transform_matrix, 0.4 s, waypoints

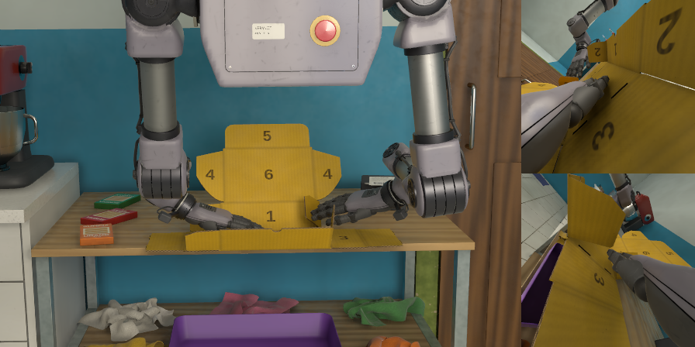R 457 -183 821, 42 13 -90, 32 90 28, 29, tips 55 104 74, 30 144 96, 5 153 103, -20 145 97, -44 122 85. L 445 113 782, 7 -28 -96, 9 96 -27, 29, tips 55 -104 74, 30 -142 97, 5 -153 102, -20 -144 98, -44 -122 85. Base. Camera -1346 89 1309, 98 -3 -18, -3 -100 -1
right matrix: -0.851 0.320 0.417 0.457 0.405 0.905 0.131 -0.183 -0.335 0.281 -0.899 0.821; gripper: 0.029; thumb: 0.055 0.104 0.074; index: 0.030 0.144 0.096; middle: 0.005 0.153 0.103; ring: -0.020 0.145 0.097; little: -0.044 0.122 0.085
left matrix: -0.994 0.090 0.067 0.445 0.068 0.958 -0.278 0.113 -0.089 -0.272 -0.958 0.782; gripper: 0.029; thumb: 0.055 -0.104 0.074; index: 0.030 -0.142 0.097; middle: 0.005 -0.153 0.102; ring: -0.020 -0.144 0.098; little: -0.044 -0.122 0.085
base: 0.000 0.000 0.000

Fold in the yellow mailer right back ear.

right matrix: -0.852 0.318 0.416 0.458 0.402 0.906 0.133 -0.164 -0.334 0.281 -0.900 0.800; gripper: 0.030; thumb: 0.055 0.104 0.075; index: 0.030 0.144 0.097; middle: 0.005 0.153 0.102; ring: -0.020 0.144 0.097; little: -0.045 0.122 0.085
left matrix: -0.993 0.096 0.067 0.440 0.079 0.973 -0.219 0.118 -0.086 -0.212 -0.973 0.771; gripper: 0.014; thumb: 0.055 -0.104 0.075; index: 0.028 -0.130 0.110; middle: 0.005 -0.141 0.114
